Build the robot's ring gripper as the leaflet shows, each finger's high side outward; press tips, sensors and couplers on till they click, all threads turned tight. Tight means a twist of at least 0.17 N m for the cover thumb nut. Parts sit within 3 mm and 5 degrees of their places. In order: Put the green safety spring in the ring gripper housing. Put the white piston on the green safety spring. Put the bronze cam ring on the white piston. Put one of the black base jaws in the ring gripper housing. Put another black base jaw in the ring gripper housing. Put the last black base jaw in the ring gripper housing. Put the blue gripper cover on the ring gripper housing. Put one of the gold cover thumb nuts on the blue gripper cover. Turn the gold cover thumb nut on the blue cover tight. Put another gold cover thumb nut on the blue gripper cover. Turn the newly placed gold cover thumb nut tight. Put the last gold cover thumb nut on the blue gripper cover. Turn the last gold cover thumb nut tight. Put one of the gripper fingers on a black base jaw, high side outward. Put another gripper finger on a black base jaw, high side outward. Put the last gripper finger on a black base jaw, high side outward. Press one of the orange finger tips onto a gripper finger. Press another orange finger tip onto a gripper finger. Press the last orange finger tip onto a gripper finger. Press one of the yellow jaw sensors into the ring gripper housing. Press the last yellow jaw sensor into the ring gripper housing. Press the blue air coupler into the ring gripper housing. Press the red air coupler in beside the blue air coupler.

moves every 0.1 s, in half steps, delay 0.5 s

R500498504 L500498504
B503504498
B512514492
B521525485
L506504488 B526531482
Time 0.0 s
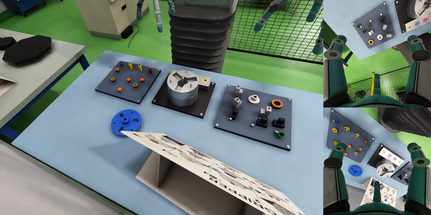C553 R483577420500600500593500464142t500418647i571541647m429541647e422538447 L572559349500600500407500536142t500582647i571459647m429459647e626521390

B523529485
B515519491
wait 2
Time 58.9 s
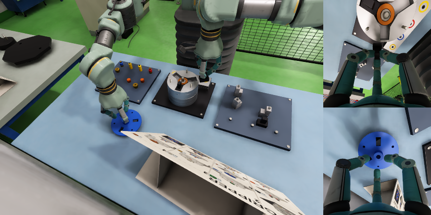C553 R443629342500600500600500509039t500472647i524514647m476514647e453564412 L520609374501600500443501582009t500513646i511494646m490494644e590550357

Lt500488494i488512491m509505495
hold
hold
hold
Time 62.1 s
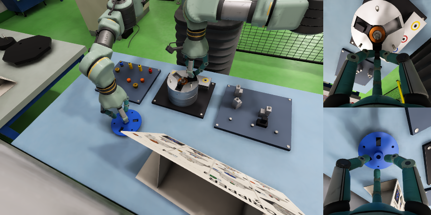C553 R443629342500600500600500509039t500472647i524514647m476514647e453564412 L516613376500600497441502581009t500513646i511494646m490495645e583552357

hold
L502500502t500490495i491509494m505503498
Lt500497498i497504498m502501499
Lt500501500i501500500m499500500
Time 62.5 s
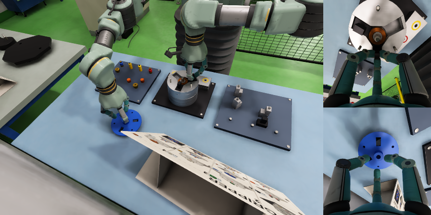C553 R443629342500600500600500509039t500472647i524514647m476514647e453564412 L515615376502600500441501581009t500513646i511494646m490495645e582554357

L500498502t500502500i502499500m498499500
Lt500503500i503499500m497499500
Lt500504500i504498500m497498500
Lt500506500i505497500m495497500
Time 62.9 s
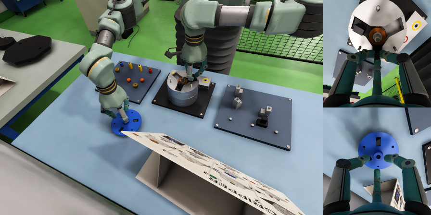C553 R443629342500600500600500509039t500472647i524514647m476514647e453564412 L515616376502600500441501581010t500513646i512493646m490494645e582554357

Lm495497501
Lm496497501
hold
L502494502t500500501i501500501
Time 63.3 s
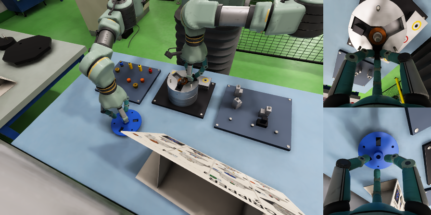C553 R443629342500600500600500509039t500472647i524514647m476514647e453564412 L515616376502600500441501581018t500518646i515491646m486493645e582554357

L502480502m499499501
L506462500
L522448487500504500500
L543444472500510500500
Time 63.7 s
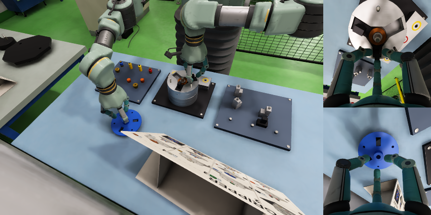C553 R443629342500600500600500509039t500472647i524514647m476514647e453564412 L515616376502600500441501581027t500522646i518489646m482490646e582554357

L572462451500518500500
L596486434500524500500
L611510424500526500500
L617522419500528500500
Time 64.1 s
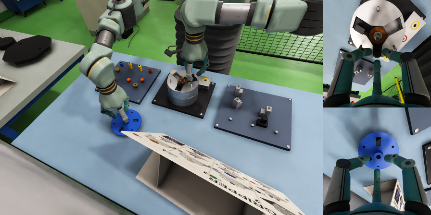C553 R443629342500600500600500509039t500472647i524514647m476514647e453564412 L516612375502600500441501581028t500522647i519489647m481489647e583551357

L617528417500528500500
L617530417500530502500
L617532417500528500500
L617532417500528500500
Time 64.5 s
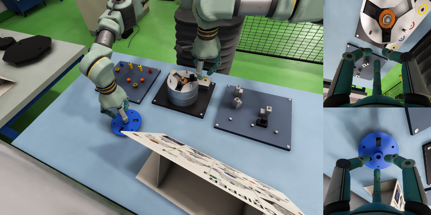C553 R443629342500600500600500509039t500472647i524514647m476514647e453564412 L528608366501600500450501587028t500522647i519489647m481489647e597547357

L617530417500528500500
L617530419500528500500
L613530422500528500500
L605532428500526500500
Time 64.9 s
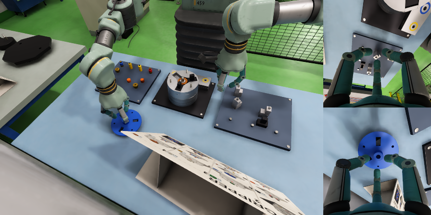C553 R443629342500600500600500509039t500472647i524514647m476514647e453564412 L548614352501600500466500594028t500522647i519489647m481489647e616549358

L586532441500522500500
L566530455500518500500
L539520472
L520510487
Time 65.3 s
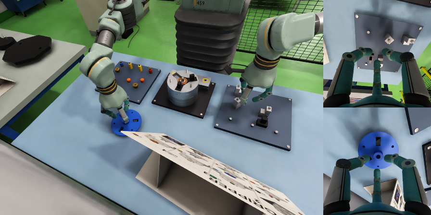C553 R443629342500600500600500509039t500472647i524514647m476514647e453564412 L564618340500600500478500598028t500522647i519489647m481489647e631550362

hold
hold
hold
hold
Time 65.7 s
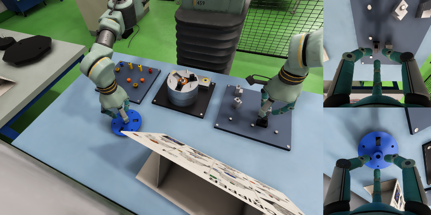C553 R443629342500600500600500509039t500472647i524514647m476514647e453564412 L576623332500600501489499599028t500522647i519489647m481489647e637553365

hold
hold
L496496504
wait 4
L500510504
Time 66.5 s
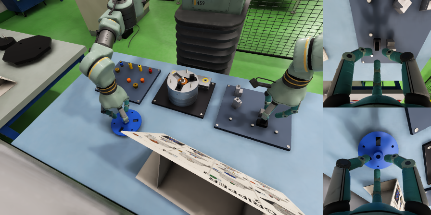C553 R443629342500600500600500509039t500472647i524514647m476514647e453564412 L577624331500600501489499599028t500522647i519489647m481489647e638553365

L500524504498502500500
L500540504
L500548504
L500544502
